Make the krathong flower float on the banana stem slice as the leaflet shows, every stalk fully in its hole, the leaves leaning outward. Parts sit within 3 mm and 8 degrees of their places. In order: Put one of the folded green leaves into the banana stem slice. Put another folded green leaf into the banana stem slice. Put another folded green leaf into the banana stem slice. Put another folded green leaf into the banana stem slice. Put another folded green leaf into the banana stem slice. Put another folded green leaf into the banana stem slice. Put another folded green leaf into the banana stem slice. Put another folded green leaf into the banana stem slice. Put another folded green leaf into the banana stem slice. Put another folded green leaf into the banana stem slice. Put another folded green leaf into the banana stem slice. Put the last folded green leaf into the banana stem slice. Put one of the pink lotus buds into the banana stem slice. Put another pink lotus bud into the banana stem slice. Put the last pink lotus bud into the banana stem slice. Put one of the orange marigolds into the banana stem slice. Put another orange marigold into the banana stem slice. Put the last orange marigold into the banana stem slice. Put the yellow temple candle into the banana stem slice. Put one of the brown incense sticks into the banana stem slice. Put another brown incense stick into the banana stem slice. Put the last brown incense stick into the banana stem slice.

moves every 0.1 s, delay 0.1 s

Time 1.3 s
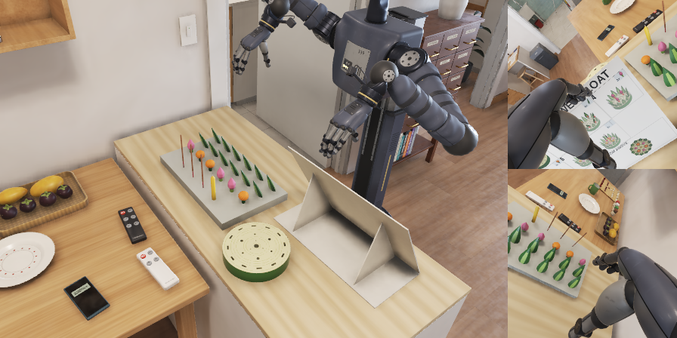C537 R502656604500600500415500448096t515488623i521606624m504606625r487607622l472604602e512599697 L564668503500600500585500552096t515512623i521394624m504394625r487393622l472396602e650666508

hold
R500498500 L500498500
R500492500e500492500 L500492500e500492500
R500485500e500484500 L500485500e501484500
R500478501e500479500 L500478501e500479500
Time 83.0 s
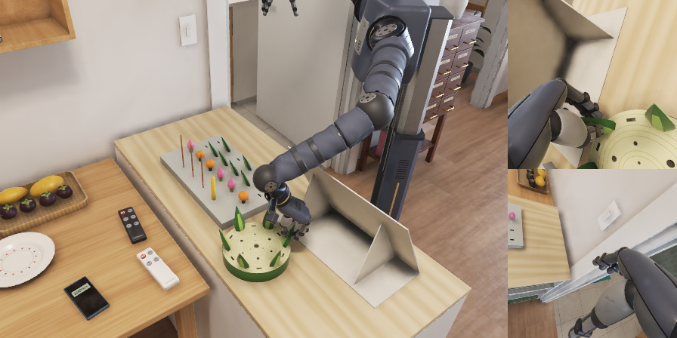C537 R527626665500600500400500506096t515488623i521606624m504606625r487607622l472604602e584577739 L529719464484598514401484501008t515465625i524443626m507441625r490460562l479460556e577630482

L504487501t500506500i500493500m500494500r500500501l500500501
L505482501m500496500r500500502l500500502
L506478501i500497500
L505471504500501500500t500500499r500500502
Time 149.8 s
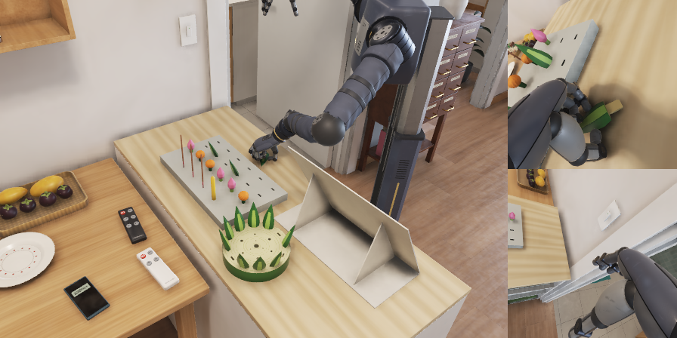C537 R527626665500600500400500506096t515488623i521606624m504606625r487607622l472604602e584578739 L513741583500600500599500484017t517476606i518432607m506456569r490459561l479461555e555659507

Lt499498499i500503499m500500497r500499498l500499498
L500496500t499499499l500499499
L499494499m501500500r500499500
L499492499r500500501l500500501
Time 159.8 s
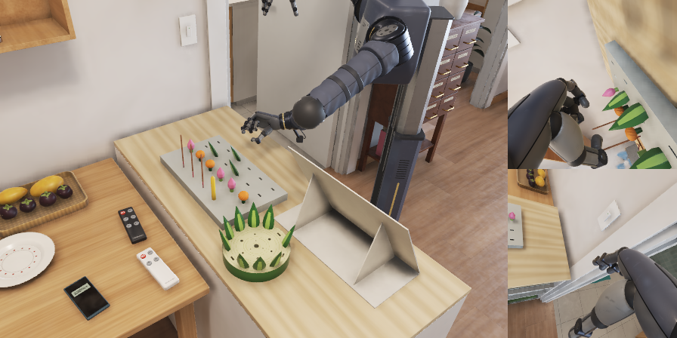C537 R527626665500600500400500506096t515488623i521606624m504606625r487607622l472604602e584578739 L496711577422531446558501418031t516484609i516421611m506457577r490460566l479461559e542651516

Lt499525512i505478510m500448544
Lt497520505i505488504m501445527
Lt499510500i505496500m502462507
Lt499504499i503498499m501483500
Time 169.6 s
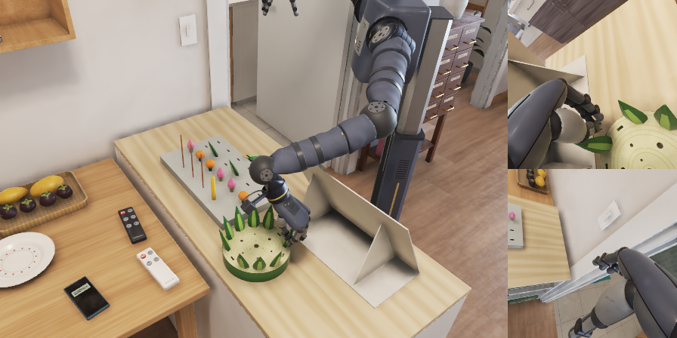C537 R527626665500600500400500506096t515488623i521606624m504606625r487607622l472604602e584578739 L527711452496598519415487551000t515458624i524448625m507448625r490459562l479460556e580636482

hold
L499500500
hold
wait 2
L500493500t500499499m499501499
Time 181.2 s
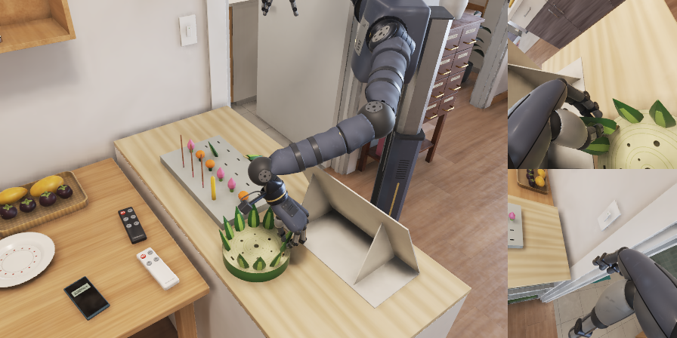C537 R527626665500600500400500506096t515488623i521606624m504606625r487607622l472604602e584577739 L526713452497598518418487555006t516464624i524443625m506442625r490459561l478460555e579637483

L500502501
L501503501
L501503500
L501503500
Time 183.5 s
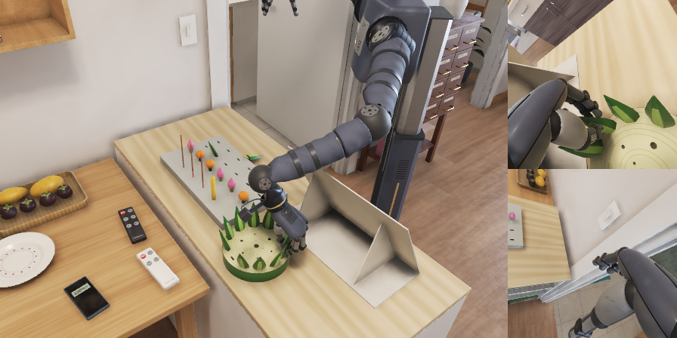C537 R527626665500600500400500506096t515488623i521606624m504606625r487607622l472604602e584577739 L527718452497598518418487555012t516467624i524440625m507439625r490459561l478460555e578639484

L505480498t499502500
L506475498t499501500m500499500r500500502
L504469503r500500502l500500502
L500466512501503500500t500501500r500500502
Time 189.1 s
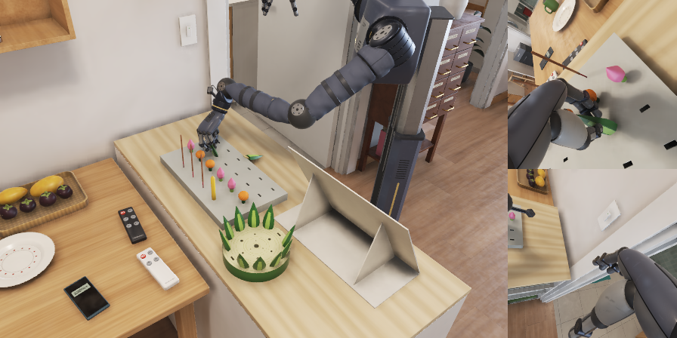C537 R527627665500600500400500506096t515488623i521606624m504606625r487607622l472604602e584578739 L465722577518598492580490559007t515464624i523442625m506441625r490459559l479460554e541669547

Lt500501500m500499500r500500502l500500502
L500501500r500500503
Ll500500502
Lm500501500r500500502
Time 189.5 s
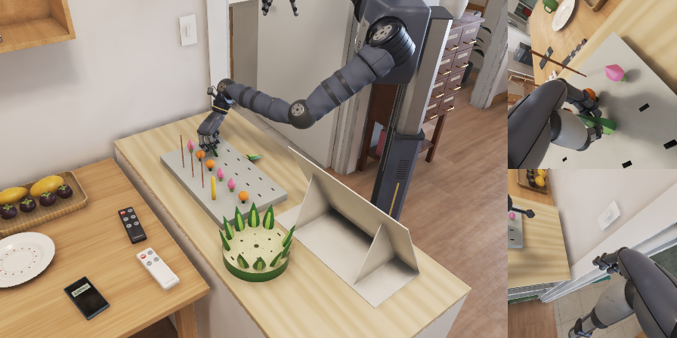C537 R527626665500600500400500506096t515488623i521606624m504606625r487607622l472604602e584578739 L465722577518598492580490559009t515465624i523441625m506440625r490459562l478460556e541669547

Lr500500502l501501502
Lt500499500
Lt500498500i500501500m500501500l501500500
Lr500500499
Lr500500498l500500499
Ll500500499
Ll500500499
Li500501500m500502499
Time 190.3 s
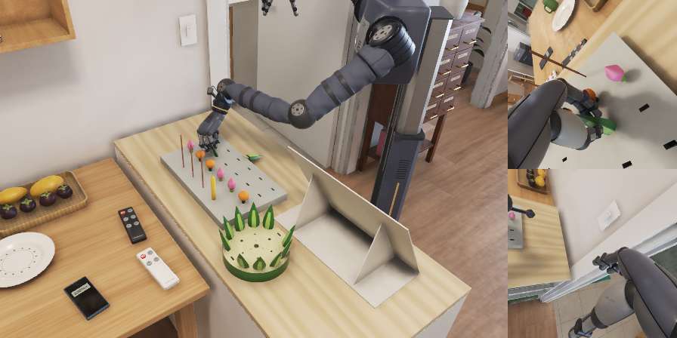C537 R527626665500600500400500506096t515488623i521606624m504606625r487607622l472604602e584577739 L465722577518598492580490559008t515464624i523442625m506440625r490459562l479460556e541669547

hold
Lt500498499
Lm500501500
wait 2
L501500500499503501500
L501499500499505501500
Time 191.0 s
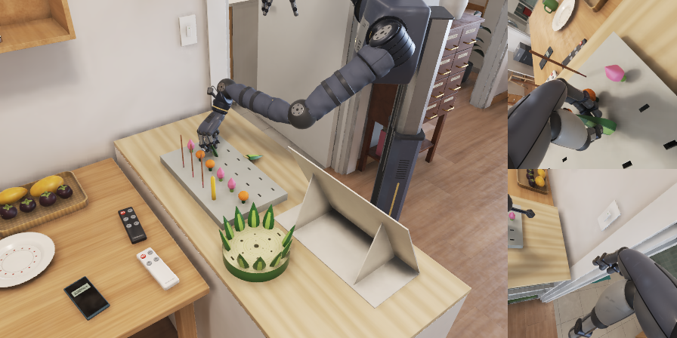C537 R527626665500600500400500506096t515488623i521606624m504606625r487607622l472604602e584577739 L465722577517598491581491557008t515464624i524442625m506441625r490459562l479460556e541669546

L501497500500505501500
L501496501501503501500
L501494501500502501500
L501491500
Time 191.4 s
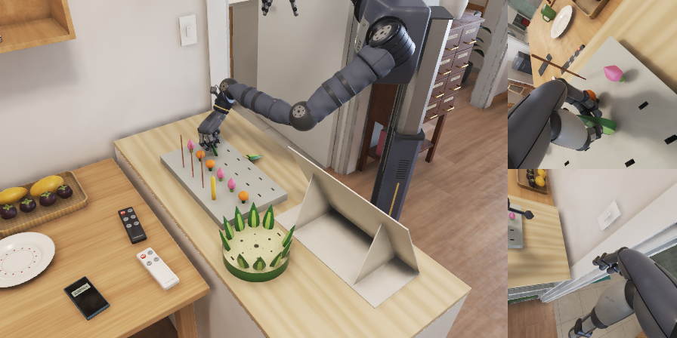C537 R527626665500600500400500506096t515488623i521606624m504606625r487607622l472604602e584577739 L465721577516598490584492553008t515464624i524442625m506441625r490459562l479460556e542670544

L500489500500500500500
L500490500
L500491500
L500492500
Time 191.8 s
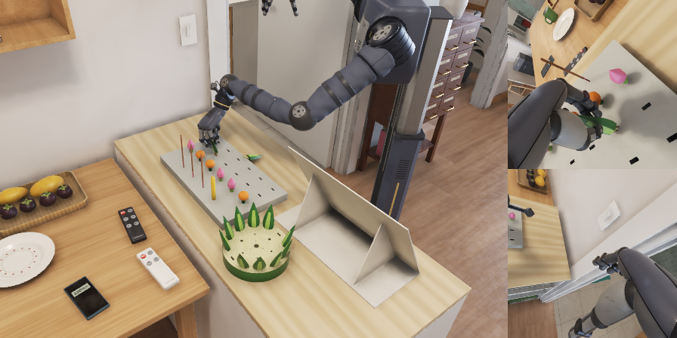C537 R527626665500600500400500506096t515488623i521606624m504606625r487607622l472604602e584578739 L465717577516598490584492553008t515464624i524442625m506441625r490459562l479460556e541669543

L500494500
hold
hold
hold
L500492500
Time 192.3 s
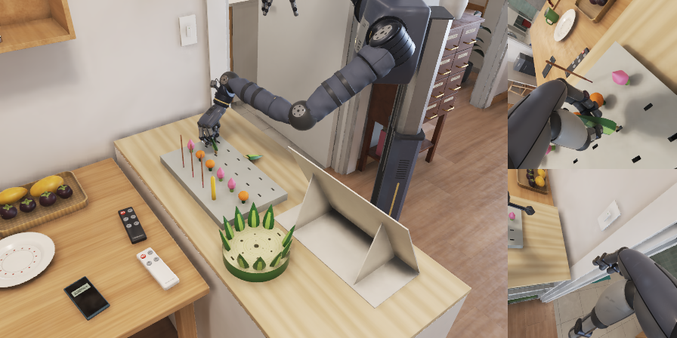C537 R527626665500600500400500506096t515488623i521606624m504606625r487607622l472604602e584577739 L465715577516598490584492553008t515464624i524442625m506441625r490459562l479460556e541668543

L500483498500501500500
L503476491500503500500
L507475482500507500500
L511478472500515500500e511494458
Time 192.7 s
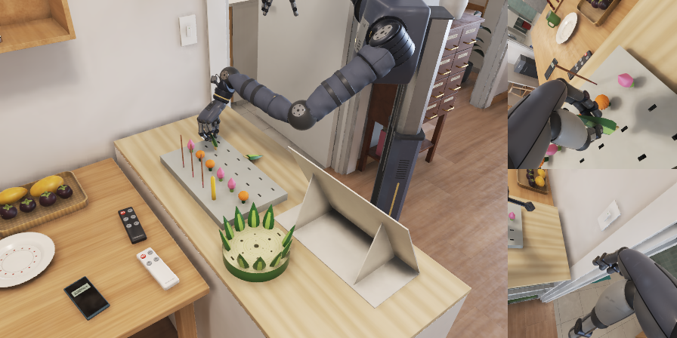C537 R527627665500600500400500506096t515488623i521606624m504606625r487607622l472604602e584578739 L466707575515598490586492550008t515464624i524442625m506441625r490459562l479460556e542667537

L514483464500523500500
L515487463500527499500
L514491466500529499500
L513493468500529500500
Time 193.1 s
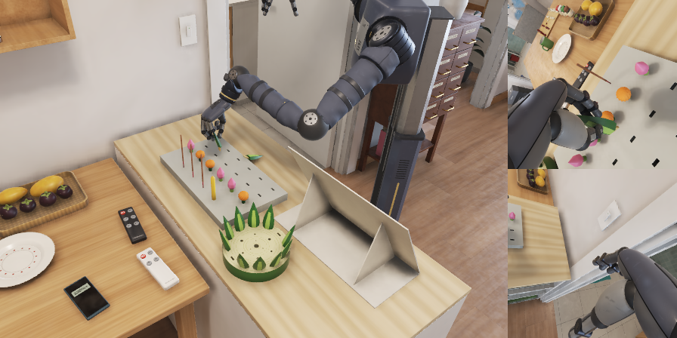C537 R527626665500600500400500506096t515488623i521606624m504606625r487607622l472604602e584578739 L472701560511598485598492519008t515464624i524442625m506441625r490459562l479460556e551663516

L513494468501529500500
L514495468501529500500t501498500
L514495468500529500500
L515495467500529500500
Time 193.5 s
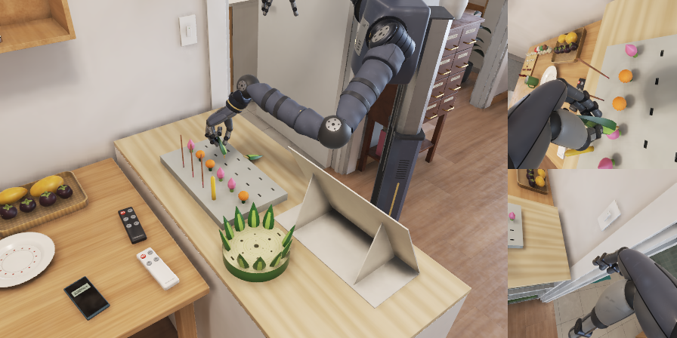C537 R527626665500600500400500506096t515488623i521606624m504606625r487607622l472604602e584578739 L477698547503598482597492475008t515464624i524442625m506441625r490459562l479460556e563656498

L515495468501529499500
L515496468501529499500t500498500i500501500
L516495468501530500500
L517495468500530500500m500502499
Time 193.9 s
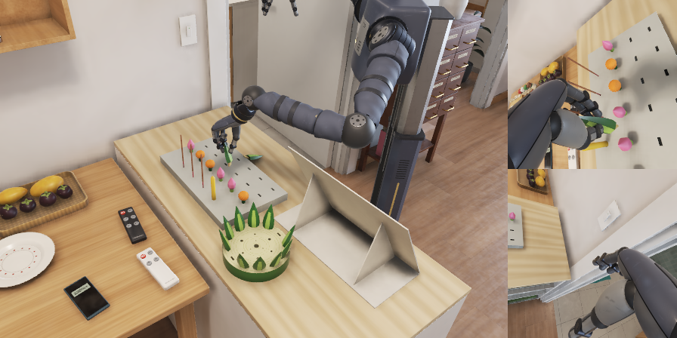C537 R527626665500600500400500506096t515488623i521606624m504606625r487607622l472604602e584578739 L483696533496598482577492437008t516464624i524442625m506441625r490459562l479460556e574645487

L517495468500529500500t499497499i500502499
L517496469500529500500
L518495469500530500500
L519495470500530499500t500497499
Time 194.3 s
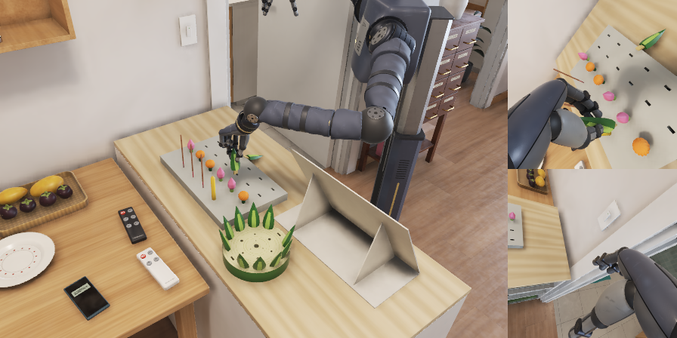C537 R527626665500600500400500506096t515488623i521606624m504606625r487607622l472604602e584578739 L491694520488598485543492410007t515464624i524443625m507442625r490459562l479460556e580639483

L519495470500529499500
L520496470500529499500
L520496470500530499500
L521495471500530499500
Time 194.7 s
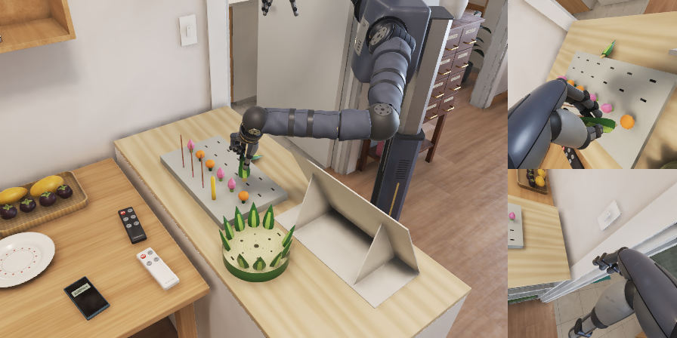C537 R527626665500600500400500506096t515488623i521606624m504606625r487607622l472604602e584578739 L499692507483598492502492400007t515464624i524443625m507442625r490459562l479460556e581637482

L521495472500530499500
L522495472500530499500
L522495472499530499500
L523497472499529499500
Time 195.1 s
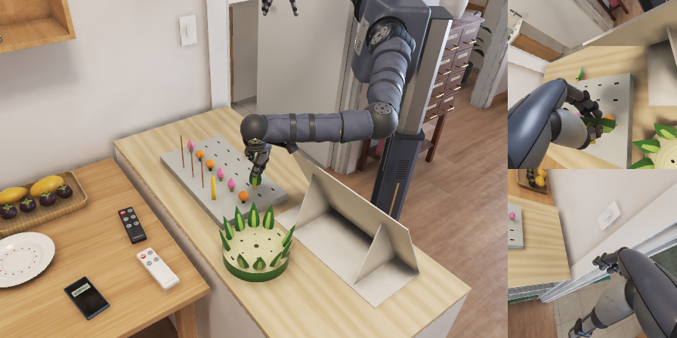C537 R527626665500600500400500506096t515488623i521606624m504606625r487607622l472604602e584578739 L508689496481598501459493409007t515464624i524443625m507442625r490459562l479460556e580636482

L523498471499529499500
L526500467499529499500
L529506465499527499500
L525521470499519499500e505495497
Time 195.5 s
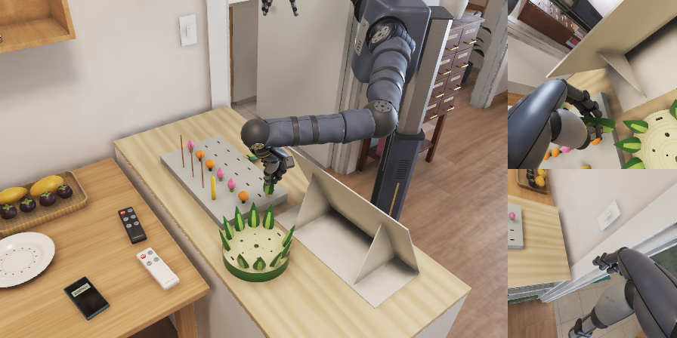C537 R527626665500600500400500506096t515488623i521606624m504606625r487607622l472604602e584578739 L518688483482598508425492434007t515464624i524443625m507442625r490459562l479460556e581634481

L517535480499511499500
L508541489
L502539497
L500532500
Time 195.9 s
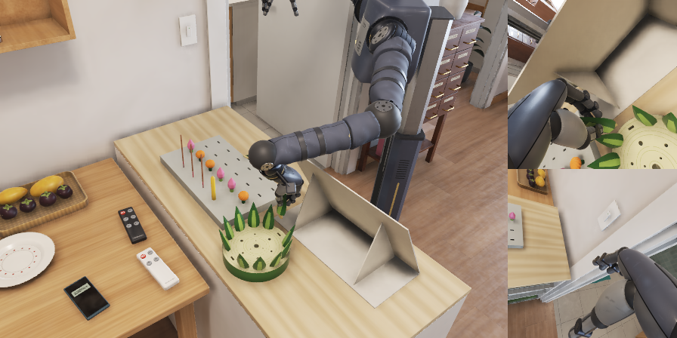C537 R527626665500600500400500506096t515488623i521606624m504606625r487607622l472604602e584578739 L525703475484598510417492445007t515464624i524443625m507442625r490459562l479460556e580638483

L501523501
L501512500
hold
L500500500
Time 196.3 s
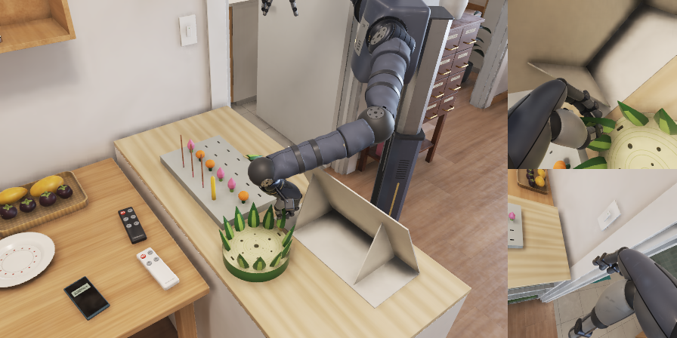C537 R527626665500600500400500506096t515488623i521606624m504606625r487607622l472604602e584578739 L525711475485598510417492445007t515464624i524443625m507442625r490459562l479460556e579641484

hold
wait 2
L500500501
Lt501496499i499501500m500501500
hold
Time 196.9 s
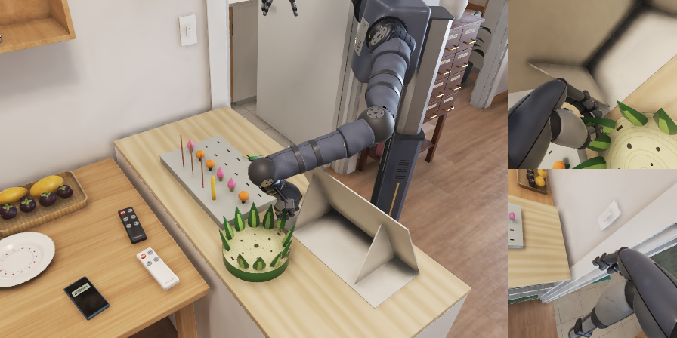C537 R527626665500600500400500506096t515488623i521606624m504606625r487607622l472604602e584578739 L525711475485598510417492445007t515464624i524442625m507441625r490459562l479460556e579641484

hold
L500501499499501502500
L501502499498502505500
L503503498497502506500
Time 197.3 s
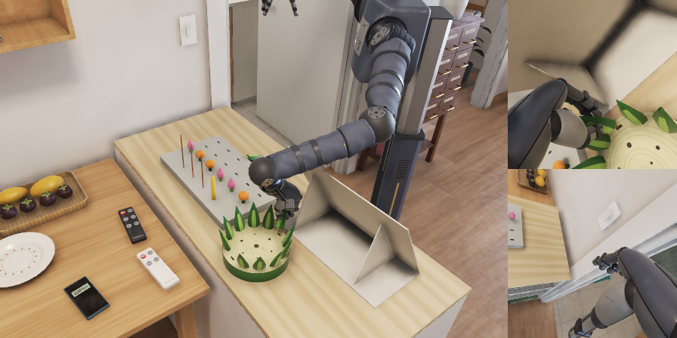C537 R527626665500600500400500506096t515488623i521606624m504606625r487607622l472604602e584578739 L524712475481598508416489447007t516463624i523442625m507441625r490459562l479460556e581640483

L503503498497502505500
L502502500
L501502501500501501500
L500502501
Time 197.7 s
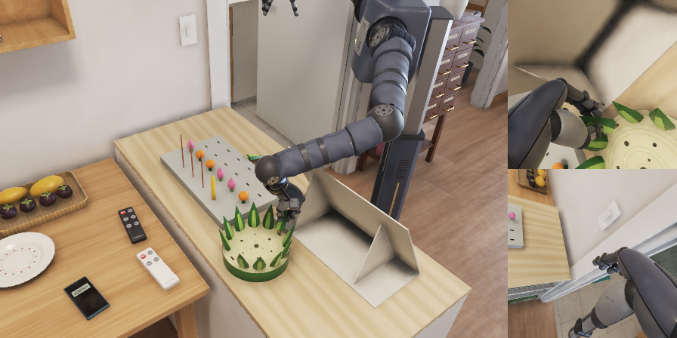C537 R527626665500600500400500506096t515488623i521606624m504606625r487607622l472604602e584578739 L525713475477597506416483449007t516463624i523442625m507441625r490459562l479460556e584638482

L500502501
L500503501
L500503501
L500504500
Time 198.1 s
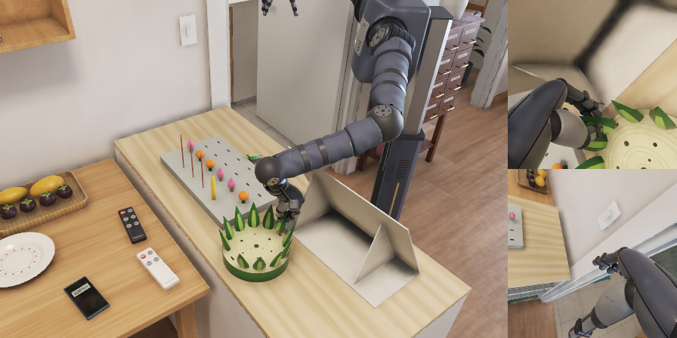C537 R527626665500600500400500506096t515488623i521606624m504606625r487607622l472604602e584578739 L525714475477597506416483449007t516463624i523442625m507441625r490459562l479460556e584638482

L500504500
hold
hold
hold
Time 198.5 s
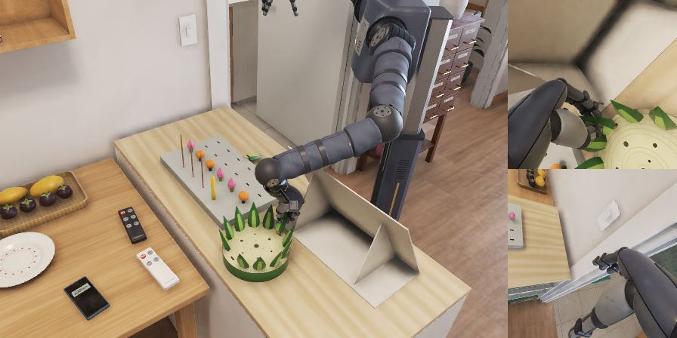C537 R527626665500600500400500506096t515488623i521606624m504606625r487607622l472604602e584578739 L525715475477597506416483449007t515463624i523442625m507441625r490459562l479460556e583639482

L500499499
L500497499
L500496500
L500496500
L500497500
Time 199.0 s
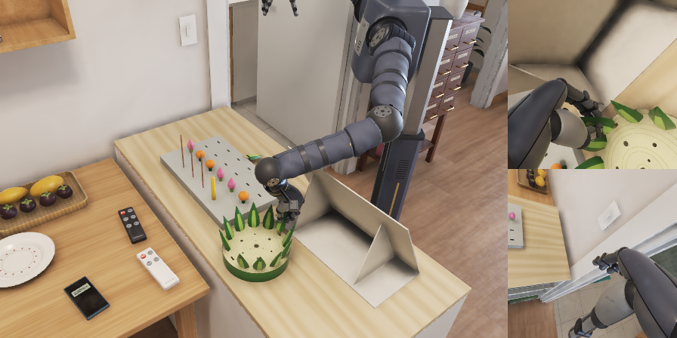C537 R527626665500600500400500506096t515488623i521606624m504606625r487607622l472604602e584578739 L525714475477597506416483449007t516463624i523442625m507441625r490459562l479460556e584638482

Lt499497499
hold
hold
L500500499500504499500
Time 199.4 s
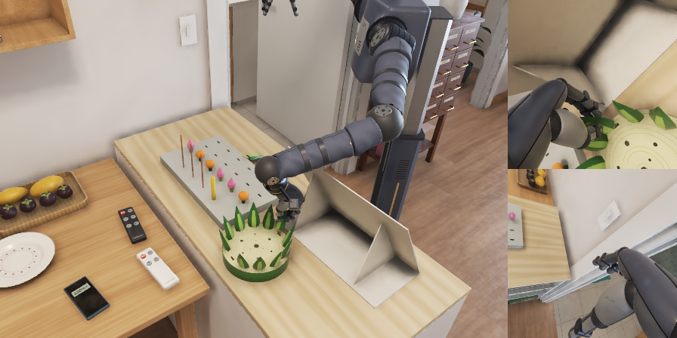C537 R527626665500600500400500506096t515488623i521606624m504606625r487607622l472604602e584578739 L525713475477597506416483449007t515463624i523442625m507441625r490459562l479460556e584638482

L500500498500507498500
L499501499500506499500
hold
L500502501
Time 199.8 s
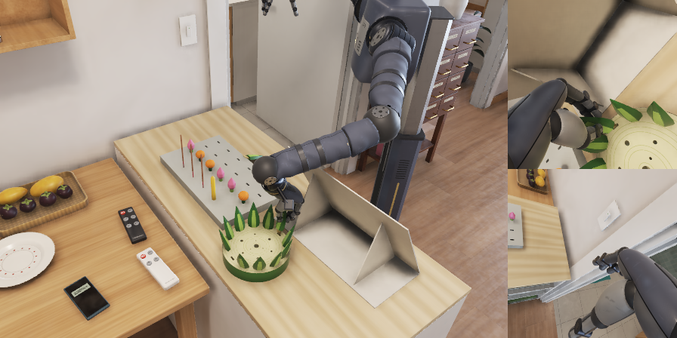C537 R527626665500600500400500506096t515488623i521606624m504606625r487607622l472604602e584578739 L525714475479597508412485455007t515463624i523442625m507441625r490459562l479460556e582639482

L500502501
L500503501
L500503501
L500504500
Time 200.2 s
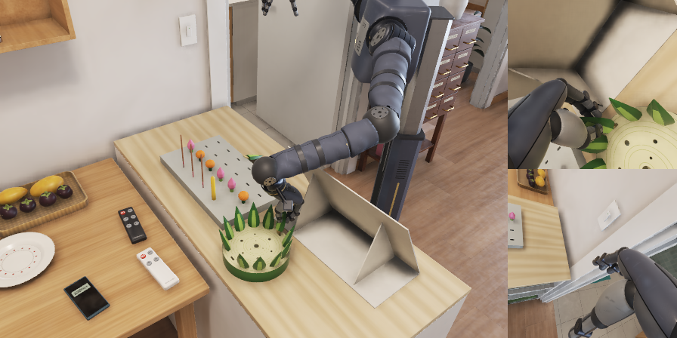C537 R527626665500600500400500506096t515488623i521606624m504606625r487607622l472604602e584578739 L525715475479597508412485456007t515463624i523442625m507441625r490459562l479460556e582640483

L500504500
hold
hold
hold
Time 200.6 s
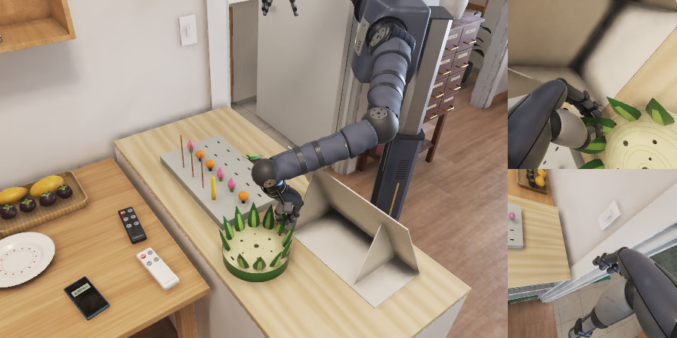C537 R527626665500600500400500506096t515488623i521606624m504606625r487607622l472604602e584578739 L525716475479597508412485455007t515463624i523442625m507441625r490459562l479460556e582641483

L501504500
L501509500
L500511500
L500509500
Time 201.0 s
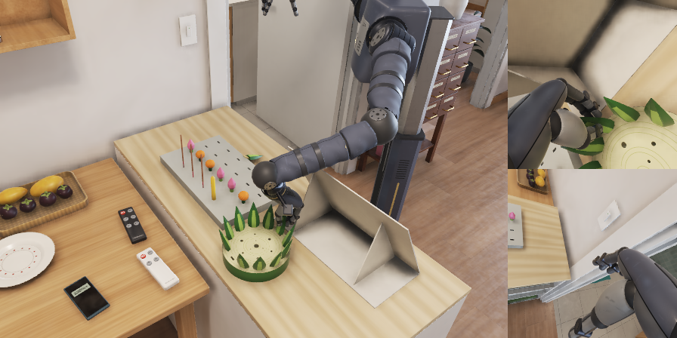C537 R527626665500600500400500506096t515488623i521606624m504606625r487607622l472604602e584578739 L525719475479597508412485455007t515463624i523442625m507441625r490459562l479460556e581642484

L500505500
L500502500
hold
hold
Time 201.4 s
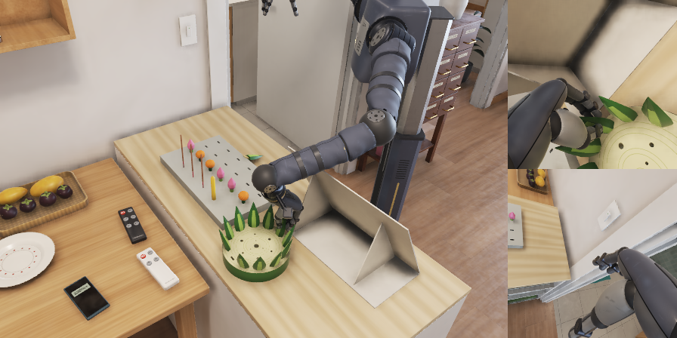C537 R527626665500600500400500506096t515488623i521606624m504606625r487607622l472604602e584578739 L525720475479597508412485455007t515463624i523442625m507441625r490459562l479460556e581643484

L499500500t500498500i500501500
L499499500t500499500m500501500
L500498500t500501500i500499500m500499500
L500497500t500502500i500498500m500498500
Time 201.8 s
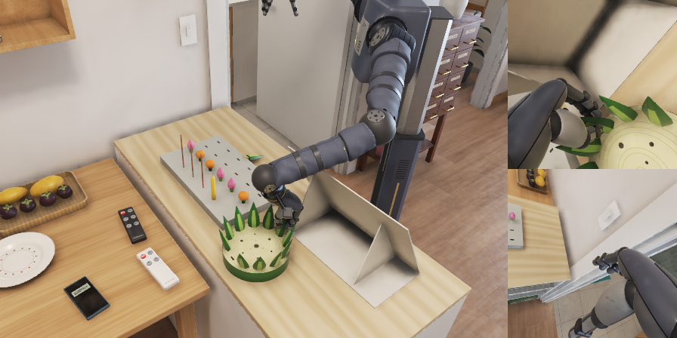C537 R527626665500600500400500506096t515488623i521606624m504606625r487607622l472604602e584578739 L525720475479597508412485455008t515464624i523442625m507441625r490459562l479460556e581643484

L502493501t500503500i500496500m500496500
L503488502t500504500i500495500m500495500
L505483503t500504500m500497500r500500502l500500502
L505479504t500504500
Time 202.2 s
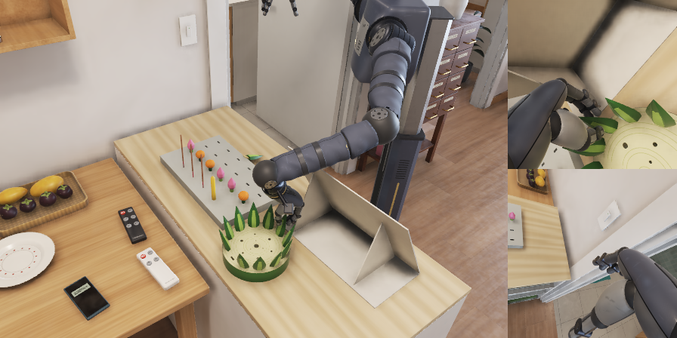C537 R527626665500600500400500506096t515488623i521606624m504606625r487607622l472604602e584578739 L526715476479597508412484455017t515468624i523437625m507436625r490459562l479460556e583639482

L506477504r500500502
L505478504500498499500r500500502l500500502
L501481502500491500500
L496485501500484500500
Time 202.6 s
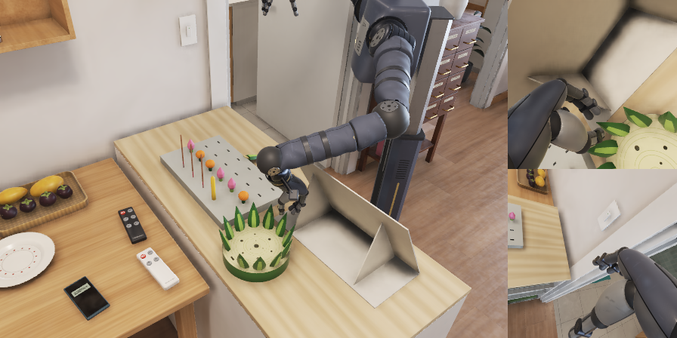C537 R527626665500600500400500506096t515488623i521606624m504606625r487607622l472604602e584578739 L527706477479597506414484451019t515470624i523436625m507436625r490459565l478461559e587633480

L493486501501478500500r500500501
L490485503501476500500
L486489511500483500500
L480494521500492500500
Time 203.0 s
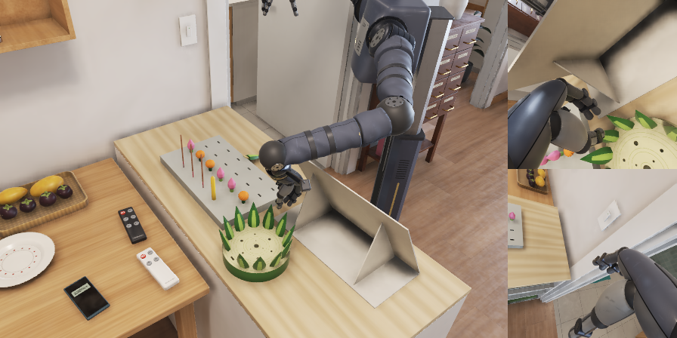C537 R527626665500600500400500506096t515488623i521606624m504606625r487607622l472604602e584578739 L523700479478598500433485428019t515470624i523436625m507436625r490459566l478460559e588631479

L473498530500498499500
L469500536500501498500
L464501542500502497500e464522518
L460500546500503496500
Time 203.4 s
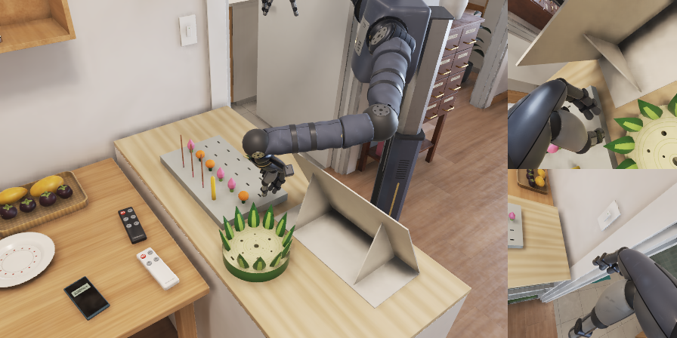C537 R527626665500600500400500506096t515488623i521606624m504606625r487607622l472604602e584578739 L510700493481598500433487427019t515470624i523436625m507436625r490459566l478460559e576640485

L458500550500504496500
L459501552500504496500
L461500554499504497500
L463500555499503497500
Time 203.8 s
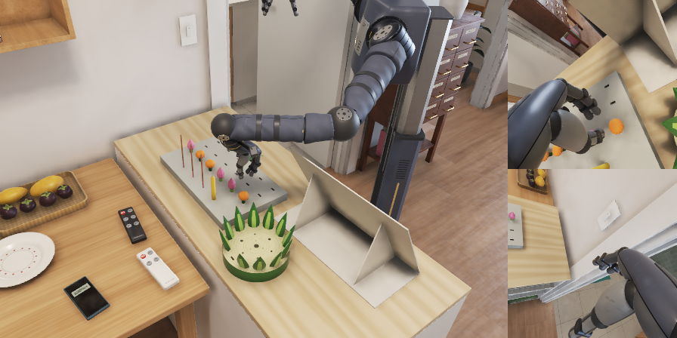C537 R527626665500600500400500506096t515488623i521606624m504606625r487607622l472604602e584577739 L493700515487599501428491431019t515470624i523436625m507436625r490459566l478460559e556648499

L467502557499503496500
L472502559500504496500
L481503562500504496500
L490504563499504497500
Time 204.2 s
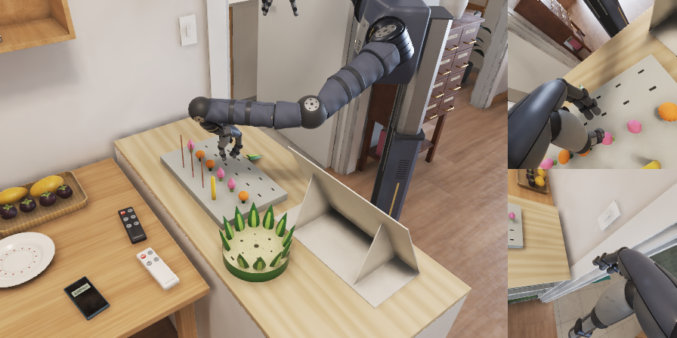C537 R527626665500600500400500506096t515488623i521606624m504606625r487607622l472604602e584577739 L481701541493600501424496435019t515470624i523436625m507436625r490459566l478460559e539649519

L506507561499504497500e491509524
L519508558500503497500e499509510
L525511551500503497500e503511505
L524513544500502497500e503513508
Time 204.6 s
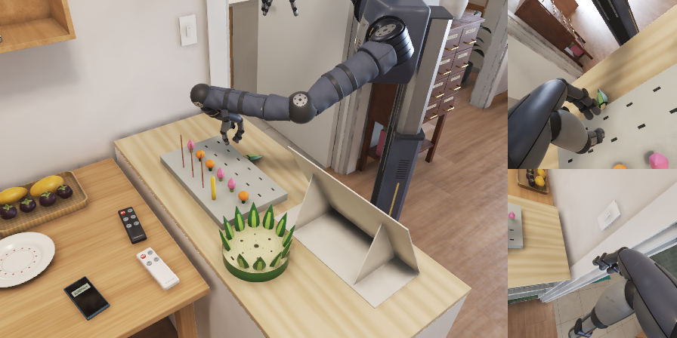C537 R527627665500600500400500506096t515488623i521606624m504606625r487607622l472604602e584577739 L487705566498600500421498439019t515471624i523436625m507436625r490459566l478460559e537653526

L518518535
L513521525
L507515512
hold
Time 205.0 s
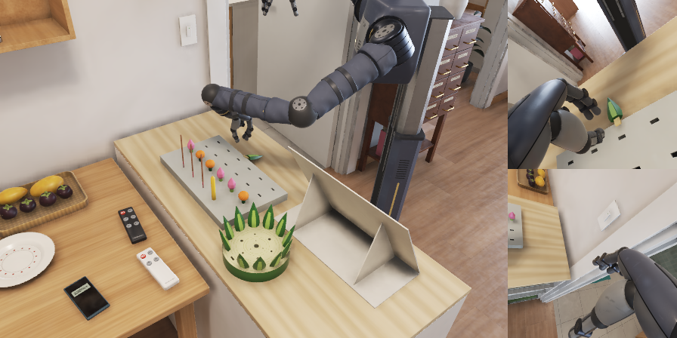C537 R527627665500600500400500506096t515488623i521606624m504606625r487607622l472604602e584577739 L493712577500600499420500440019t515471624i523436625m507436625r490459566l478460559e539658529

hold
hold
L500499500500501500500
hold
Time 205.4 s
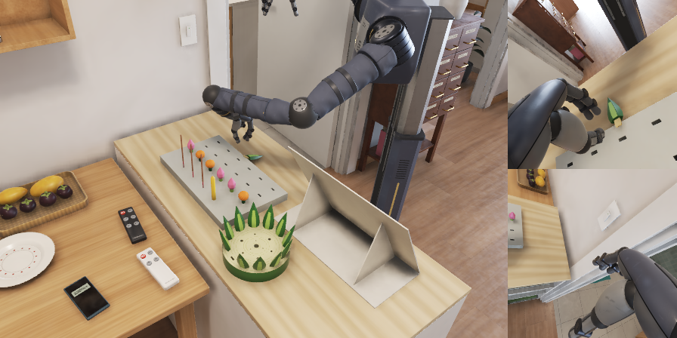C537 R527626665500600500400500506096t515488623i521606624m504606625r487607622l472604602e584577739 L493712577500600500420500440019t515471624i523436625m507436625r490459566l478460559e539658529

Lt500501501i500497501
Lt500510502i499487503m499508494
Lt500524502i497473502m498519477
Lt500535499i495466498m499520461
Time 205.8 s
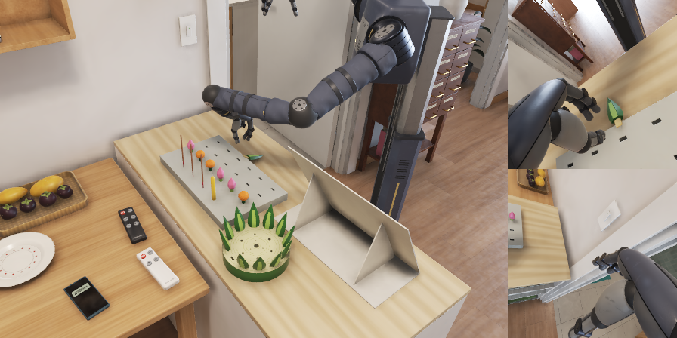C537 R527626665500600500400500506096t515488623i521606624m504606625r487607622l472604602e584577739 L493712577500600500420500440031t515480626i522423628m506446617r490459566l478460559e539658530

L500500500t501532497i495472496m500511459
Li496484496m501500476
Li496494498m501500489
Lt500503499m501500496
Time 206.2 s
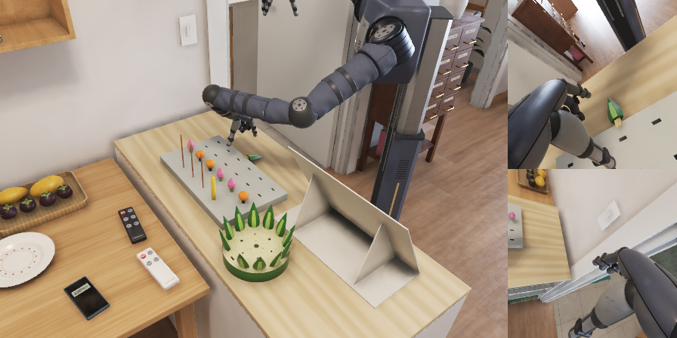C537 R527626665500600500400500506096t515488623i521606624m504606625r487607622l472604602e584577739 L493712577500600500420500440071t515511623i517395624m506456578r490459566l478460559e539658530

Lm500501497
Lm500500498
Le498496498
Le496489494
